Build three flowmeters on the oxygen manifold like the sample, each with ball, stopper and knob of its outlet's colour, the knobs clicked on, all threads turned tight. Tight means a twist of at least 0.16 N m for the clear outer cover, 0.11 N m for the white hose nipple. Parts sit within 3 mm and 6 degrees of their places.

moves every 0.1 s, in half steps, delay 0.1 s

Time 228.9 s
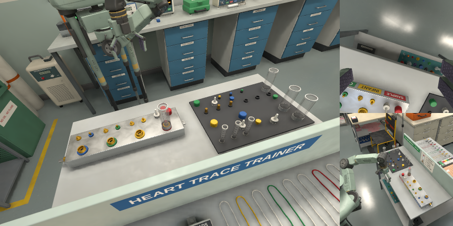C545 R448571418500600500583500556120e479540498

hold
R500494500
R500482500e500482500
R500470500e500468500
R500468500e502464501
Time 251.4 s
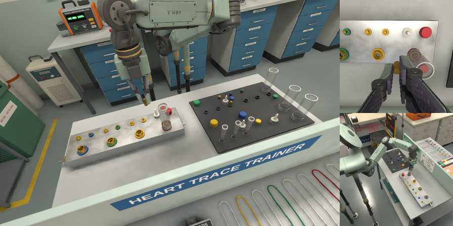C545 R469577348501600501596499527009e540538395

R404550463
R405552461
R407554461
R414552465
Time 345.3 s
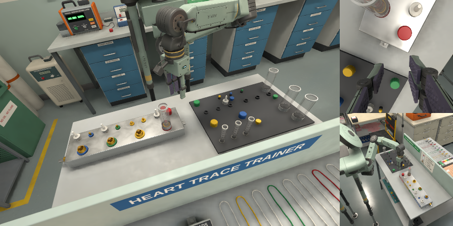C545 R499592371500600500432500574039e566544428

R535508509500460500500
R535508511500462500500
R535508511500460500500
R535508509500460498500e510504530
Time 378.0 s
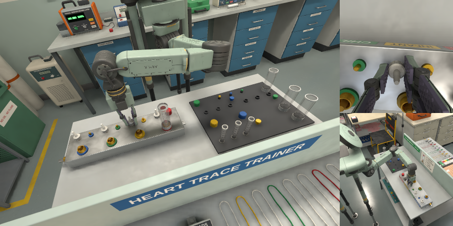C545 R447611355500600500597500523024e533563381

R502500498500578500500
R500500498500562500500
R500500498500556500500e500488502
R500500498500558500500e503474507
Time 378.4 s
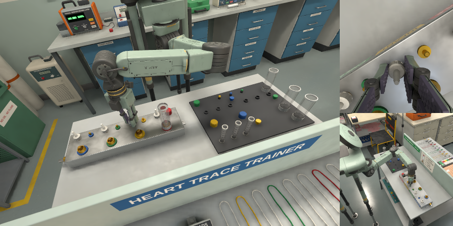C545 R447611355500600500594500466025e532565380

R502500500498558500500
R502500498498546500500
R500500498500526498500
hold
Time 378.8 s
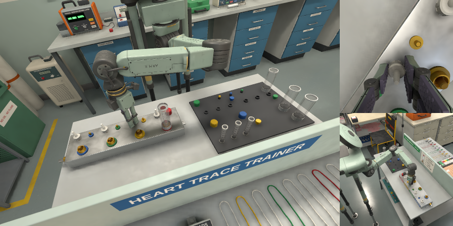C545 R447611355500600500575500434025e533563381

hold
R502500500498502500511
hold
hold
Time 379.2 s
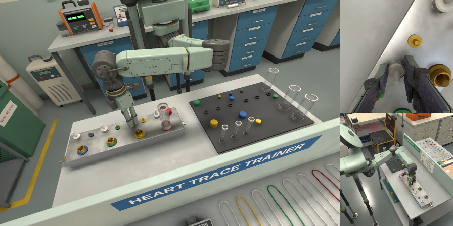C545 R447611355500600500573500432026e533563381

hold
hold
hold
R500486500
R504468499
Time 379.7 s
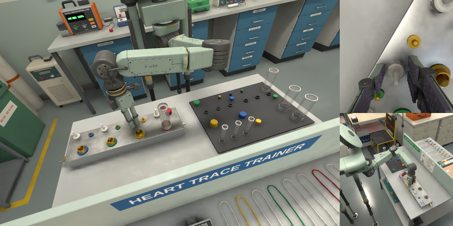C545 R447611355500600500573500432035e533563381

R512440500500496500500
R524422502500494500508
R540414502500492500500
R558416505500488500500
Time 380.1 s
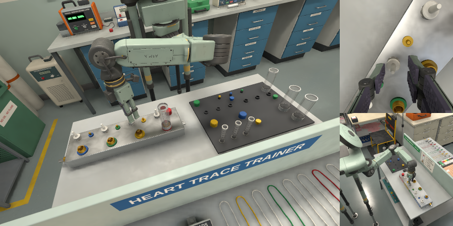C545 R450600355500600500574500433035e534557383

R572424505500484500500e548440556
R582432505502482500500e553440565
R590448506502480500500
R596468507500478500500
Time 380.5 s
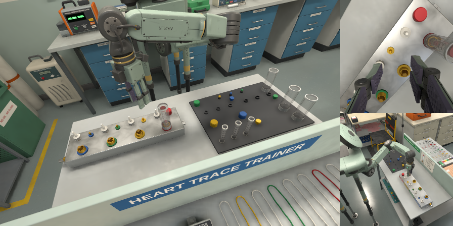C545 R462585356500600499580500440043e543547393

R606490506500476498500
R608506506500476498500
R610522507502476498500
R608530506502478500500e557508579
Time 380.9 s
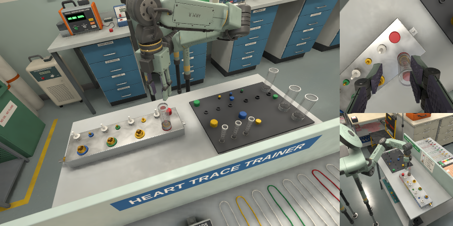C545 R485580357500600499590500456043e556548406

R606536506500478500500e549494588
R606538508500476498500e544502584
R604540508500476498500
R604540506500476500500
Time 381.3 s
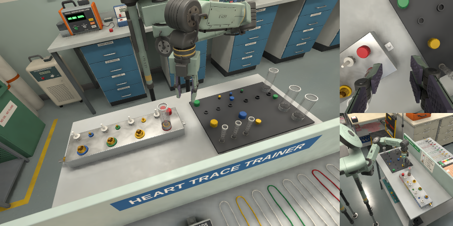C545 R505586359500600500595500469043e567550423

R604538506500478500500
R604538506500478498500
R604540506500478498500e517504561
R606540508500476498500e512490567
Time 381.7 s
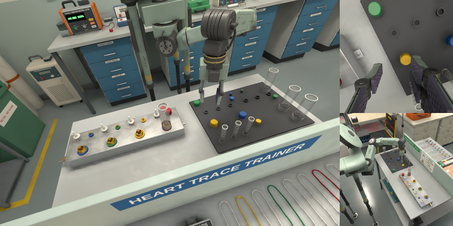C545 R530595360499600500599501488043e574557436

R606538508500476498500e510498556
R602540508500478498500
R590542506500480500500
R578542504498482500500
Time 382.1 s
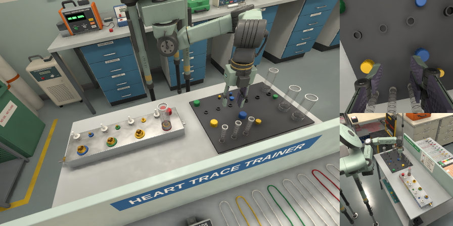C545 R549602362500600500600500503043e576557447

R550534502498488498500
R526526502
R510514502500498498500
hold
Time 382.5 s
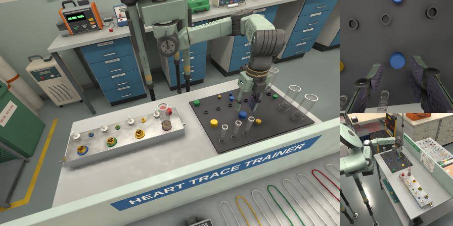C545 R563611363500600500599500513043e577562451

hold
hold
hold
R498518500
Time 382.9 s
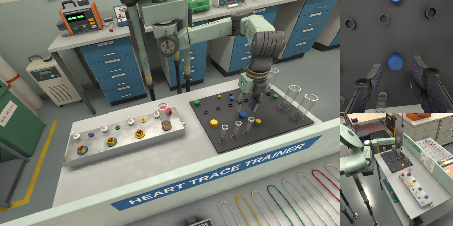C545 R564612363500600500599500514043e577562451

R496536497
R498542498
R498536500
R500524502
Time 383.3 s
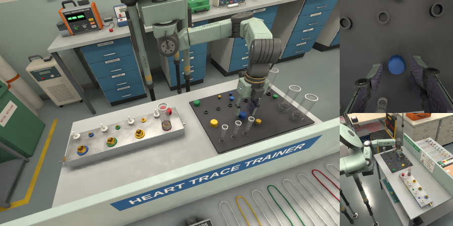C545 R563617362500600500599500514043e578565451

R500516500
hold
hold
R500500500500500500477
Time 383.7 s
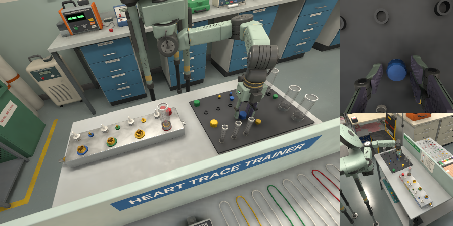C545 R563621362500600500599500514043e578567451

hold
hold
hold
hold
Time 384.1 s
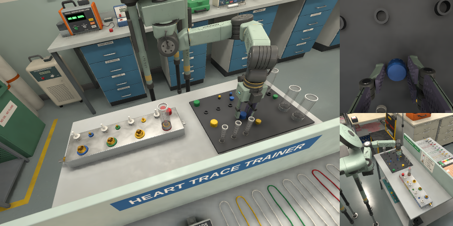C545 R563621362500600500599500514031e578567451

hold
hold
hold
hold
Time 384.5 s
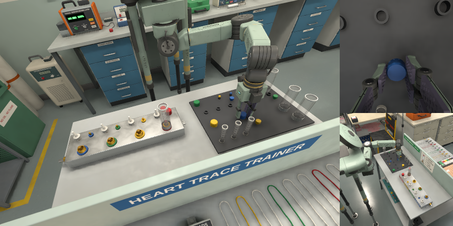C545 R563621362500600500599500514028e578567451

hold
R494488499
R484476498500502500500
R462462496500504500500
R442452493500506500500
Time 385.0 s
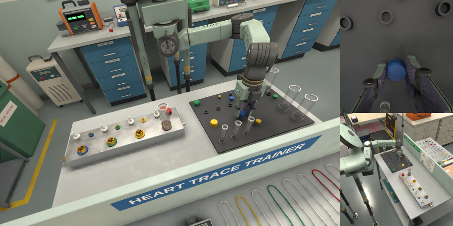C545 R562619362500600500599500513028e578565451

R423446490500508500500
R409444488500508500500
R406446490500508502500
R405444489502510502500
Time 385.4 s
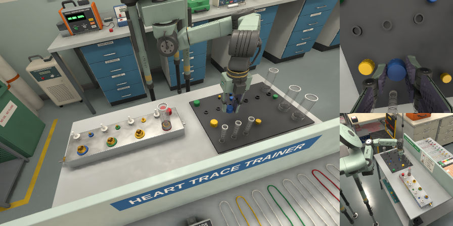C545 R544607360501600500600499508028e576559445

R405446489502510500500
R405446487500510500500
R403444487500508502500
R405444489500508502500
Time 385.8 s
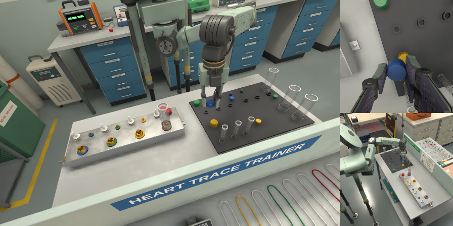C545 R524595358501600500600499501028e572552435

R406446490500510502500e462456446
R407448488500510500500
R405452487500508500500
R401458489500508502500
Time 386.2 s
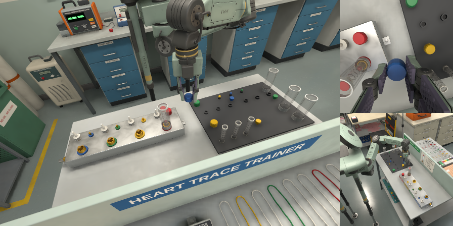C545 R507585356501600500600499495028e564543423

R397470488500510502500
R395486488500512500500
R395500486500510500500e444498429
R393510486500510502500e443516424
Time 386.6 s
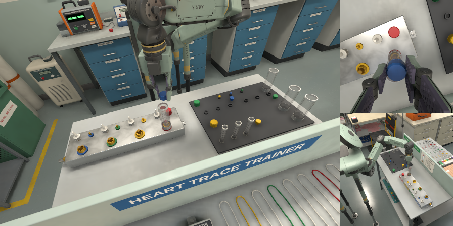C545 R485579353501600500599499488028e553537410

R391518487500510502500e437516426
R395524488500510500500e433506437
R395526488498510502500
R395528488498510502500
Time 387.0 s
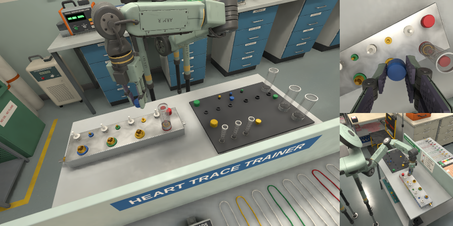C545 R460582350501600501598499480028e539539394

R395530486500510502500
R395530486500510502500
R393530488498510502500
R393528488498510500500
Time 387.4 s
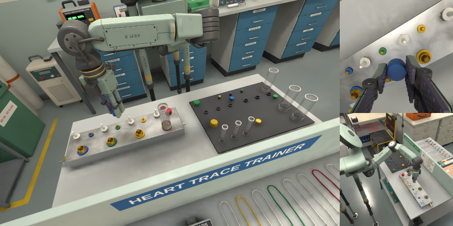C545 R438589347500600501596500473028e522541383

R397528486500510500500
R397530486500510502500
R409532488498508502500
R419532490498508502500
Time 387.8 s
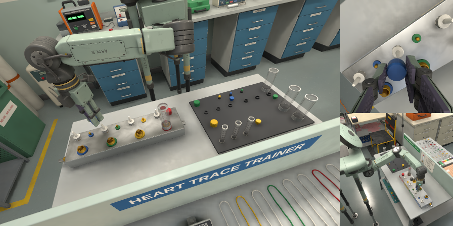C545 R416595345501600501594500466028e502544376

R449528492
R470522495500504502500
R490512497
hold
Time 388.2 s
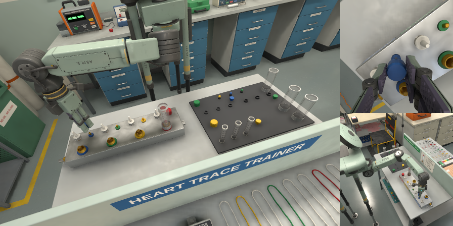C545 R406600344500600500593500463028e491548373

hold
hold
R500524500
R500544500
R500542500
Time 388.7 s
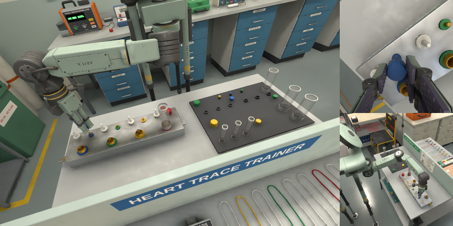C545 R406602344500600500593500463028e491549373

R500524498
R500512500
R502510500
R502512500
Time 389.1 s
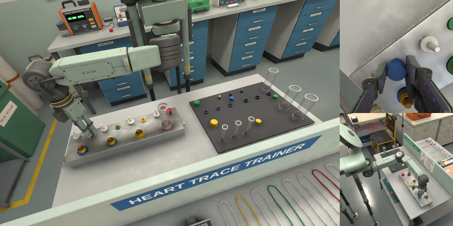C545 R406608344500600500593500463028e491552372

R500512500e500498500
R500512500
R500512500
R500518500
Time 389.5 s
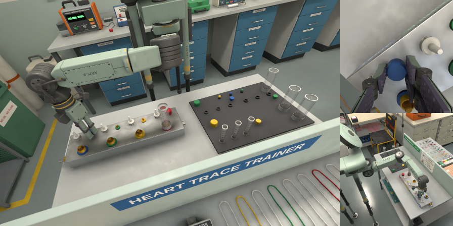C545 R406610344500600500593500463028e492552372

R500524500
R500528500
R500532500
R500534500
R500532500
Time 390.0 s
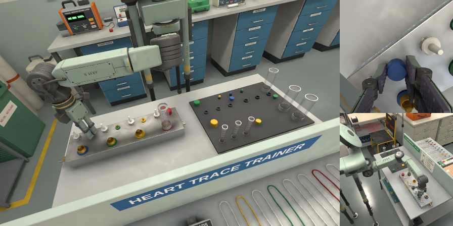C545 R406610344500600499593500463028e492552372

R500518500
R500506500
R500504500
hold
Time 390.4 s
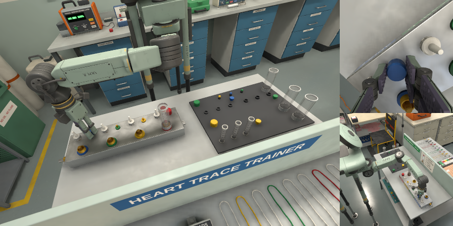C545 R406610344500600500593500463028e492552372

R500504500
hold
hold
R500500500
R500496500
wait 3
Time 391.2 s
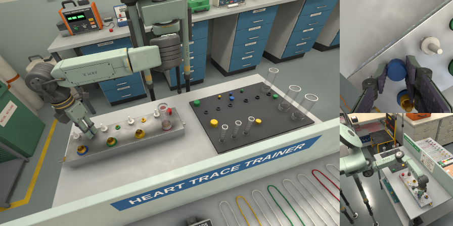C545 R406610344500600500593500463028e492552372

R500482500
R500464500
R500454500
R500460500
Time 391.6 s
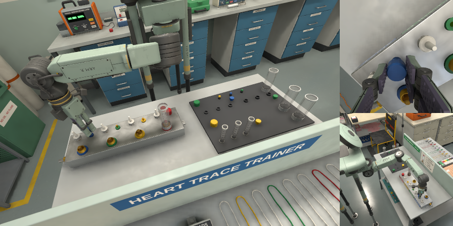C545 R406606344500600500593500463028e491550372

R500472500
hold
hold
hold
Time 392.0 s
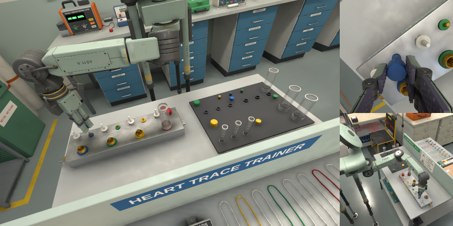C545 R406600344500600500593500463028e491548373

hold
R500526500
R500546500
R500542498
R500522498
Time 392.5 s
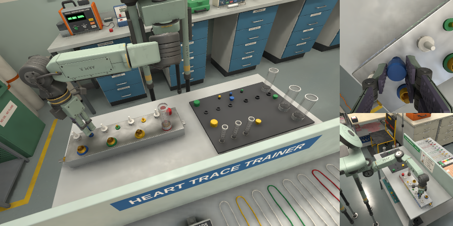C545 R406606344500600500593500463028e491550373

R500512500
R500512500
R500514500
R500512500
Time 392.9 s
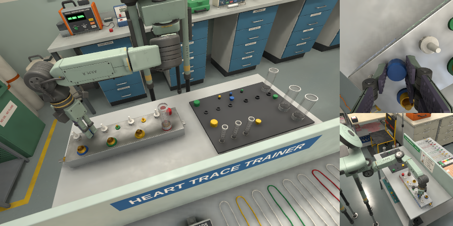C545 R406609343500600500593500463028e492552372

R500512500
R500512500
R500516500
R500522500
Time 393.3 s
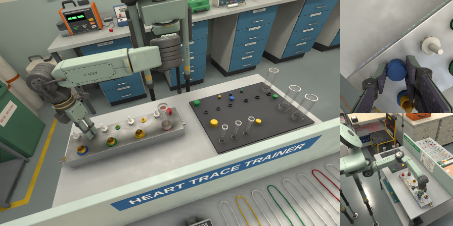C545 R406610344500600500593500463028e492552372

R500528500
R500532500
R500538500
R500542500
hold
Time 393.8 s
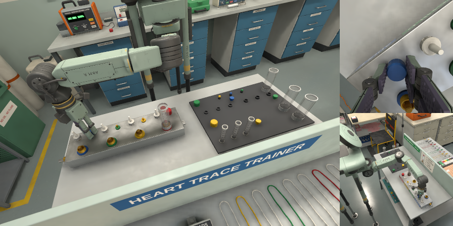C545 R406610344499600499593500463029e492553372

R500530498
R500510498
R500494498500500500490
R500490500
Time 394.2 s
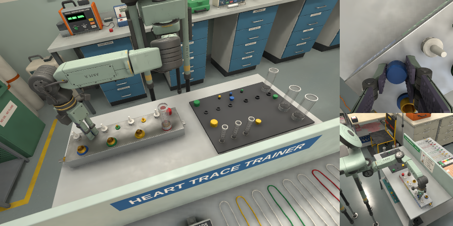C545 R406612344500600500593500463028e492553372

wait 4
R500492498
R500496498
hold
hold
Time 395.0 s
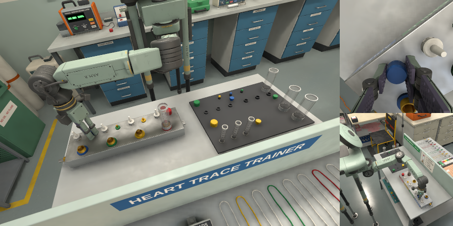C545 R406612344500600500593500463028e492553372

R500496498500500500511
hold
hold
hold
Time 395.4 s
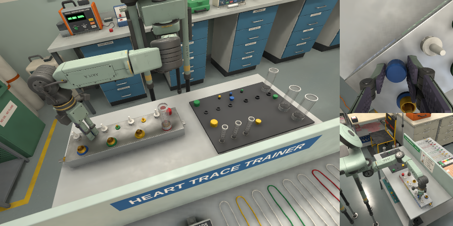C545 R406611343500600500593500463037e492553372

hold
hold
hold
hold
R500488502
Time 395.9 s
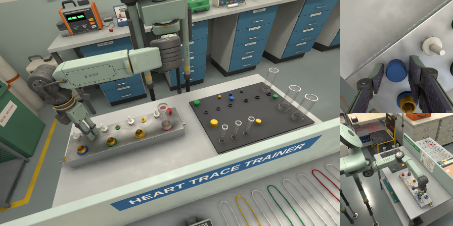C545 R406611343500600500593500463039e492553372

R502470502
R510444503
R519428507500500500504
R536430514
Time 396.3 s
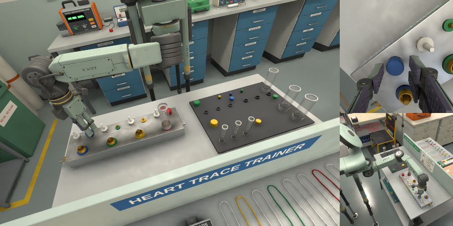C545 R407603344500600500593500463039e492550372

R555448523
R578472530
R592492534e591482526
R599504538
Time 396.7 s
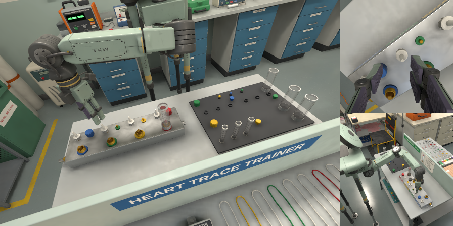C545 R420594349500600499593500463043e503544376

R601506540
R603506540
R603506540
R601506540
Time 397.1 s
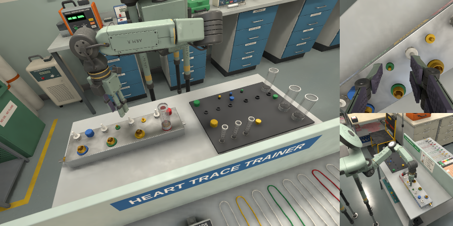C545 R441595357499600499593500463043e525543384

R601508540
R603508538
R603508538
R601510538e580518575
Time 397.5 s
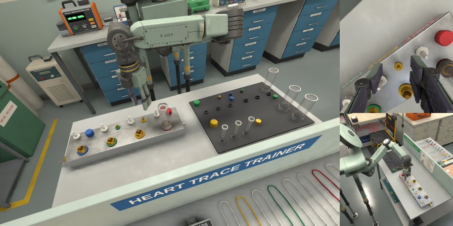C545 R463596366499600499593500463043e545546396

R599512539
R601518540
R599522538
R597524537
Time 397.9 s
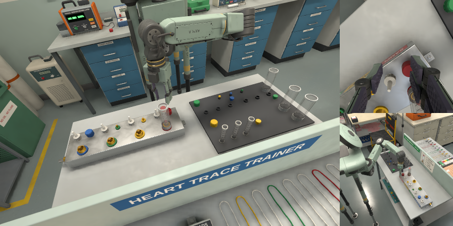C545 R484599374499600499593500463043e562551413

R599524538
R599526538e545538604
R597526537
R586530533
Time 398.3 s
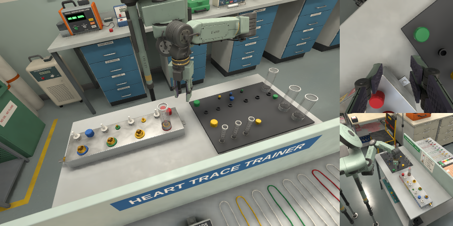C545 R505605382499600499593501463043e574561434

R571532527
R546530517
R525522510
R510512503
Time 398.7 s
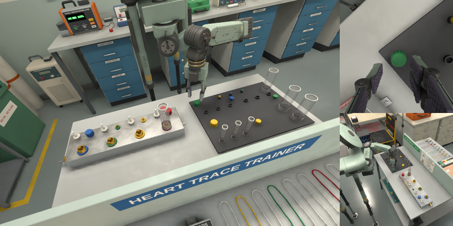C545 R517610387499600500593501463043e578569451

R502504500
hold
hold
R500518500
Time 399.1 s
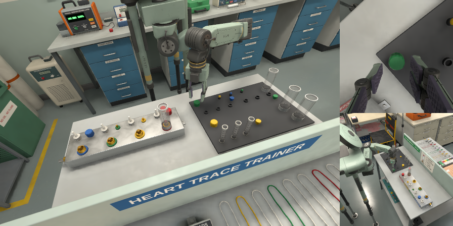C545 R518612387500600500593500463043e578570452

R500534500
R500540498
R498536498
R498524500
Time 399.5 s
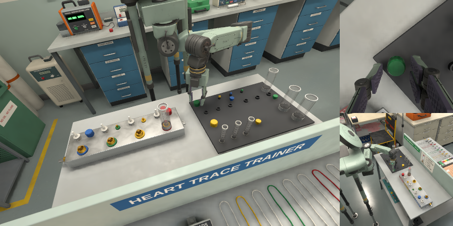C545 R518618387500600500593500463043e579573452

R500516500
hold
hold
hold
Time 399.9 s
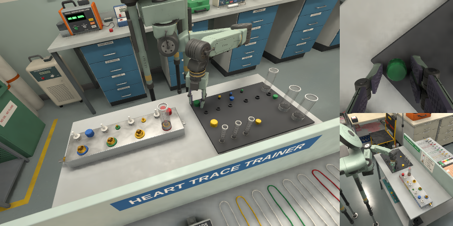C545 R518621387500600500593500463043e579575452

R500500500500500500478
hold
hold
hold
hold
